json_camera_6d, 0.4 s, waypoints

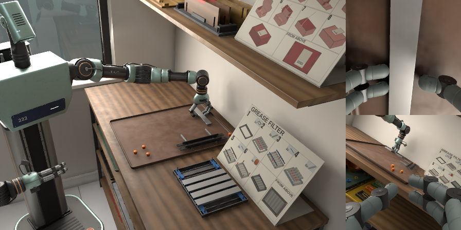R -437 207 1264, 77 -32 56, 56 -10 -82, 13, tips 0 -16 146, 12 14 146, -12 14 146. L 155 5 1812, 0 85 53, -92 21 -34, 33, tips 0 26 129, 12 -24 130, -12 -25 130. Base. Camera 974, 2 -85 -53
{"right": {"position": [-0.437, 0.207, 1.264], "rotation": [-0.314, -0.944, -0.103, 0.561, -0.097, -0.822], "gripper": 0.013, "thumb": [0.000, -0.016, 0.146], "index": [0.012, 0.014, 0.146], "middle": [-0.012, 0.014, 0.146]}, "left": {"position": [0.155, 0.005, 1.812], "rotation": [0.403, 0.486, -0.775, -0.915, 0.214, -0.342], "gripper": 0.033, "thumb": [0.000, 0.026, 0.129], "index": [0.012, -0.024, 0.130], "middle": [-0.012, -0.025, 0.130]}, "base": [0.000, 0.000, 0.000]}

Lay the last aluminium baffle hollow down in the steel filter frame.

{"right": {"position": [-0.436, 0.206, 1.263], "rotation": [-0.315, -0.944, -0.104, 0.561, -0.096, -0.822], "gripper": 0.012, "thumb": [0.000, -0.015, 0.146], "index": [0.012, 0.014, 0.146], "middle": [-0.012, 0.014, 0.146]}, "left": {"position": [0.154, 0.007, 1.812], "rotation": [0.403, 0.488, -0.774, -0.915, 0.202, -0.349], "gripper": 0.033, "thumb": [0.000, 0.026, 0.129], "index": [0.012, -0.024, 0.131], "middle": [-0.012, -0.025, 0.130]}, "base": [0.000, 0.000, 0.000]}
